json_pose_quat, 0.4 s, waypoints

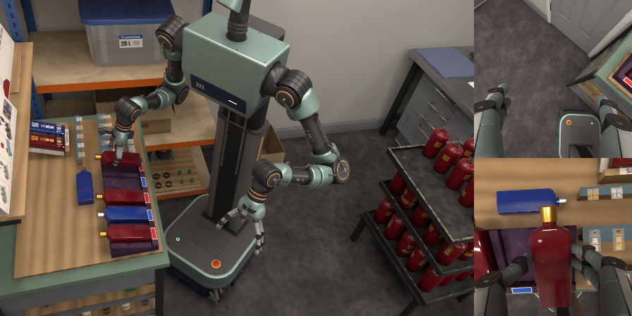R 343 -296 117, 20 -17 -97, -65 -76 0, 52, tips 0 -36 145, 12 32 146, -12 33 147. L 421 310 212, 43 0 -90, 0 -100 0, 126, tips 0 75 145, 12 -74 147, -12 -74 147. Base. Camera 1145 590 1331, -64 -30 -71, -53 84 13
{"right": {"position": [0.343, -0.296, 0.117], "rotation": [0.047, 0.929, -0.345, 0.123], "gripper": 0.052, "thumb": [0.000, -0.036, 0.145], "index": [0.012, 0.032, 0.146], "middle": [-0.012, 0.033, 0.147]}, "left": {"position": [0.421, 0.310, 0.212], "rotation": [0.001, 0.975, 0.002, 0.222], "gripper": 0.126, "thumb": [0.000, 0.075, 0.145], "index": [0.012, -0.074, 0.147], "middle": [-0.012, -0.074, 0.147]}, "base": [0.000, 0.000, 0.000]}

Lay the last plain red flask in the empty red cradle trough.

{"right": {"position": [0.348, -0.300, 0.097], "rotation": [0.048, 0.928, -0.349, 0.123], "gripper": 0.037, "thumb": [0.000, -0.008, 0.137], "index": [0.012, 0.012, 0.141], "middle": [-0.012, 0.012, 0.141]}, "left": {"position": [0.421, 0.311, 0.212]}}
